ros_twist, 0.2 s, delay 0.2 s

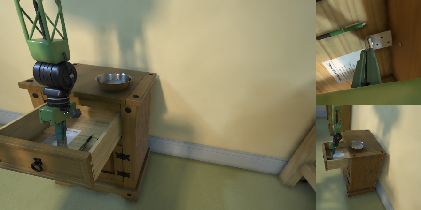R 648 41 534, -20 0 -98, -98 0 20, 1. Base. Camera 278 -343 944, 87 10 -48, 16 -98 8

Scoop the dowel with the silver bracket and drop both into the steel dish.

twist: {linear: {x: 0.027, y: -0.012, z: 0.121}, angular: {x: 0.01, y: 0.04, z: 0.00}}
gripper: {position: 0.000}
cmd_vel: {linear: {x: 0.000, y: 0.000}, angular: {z: 0.00}}
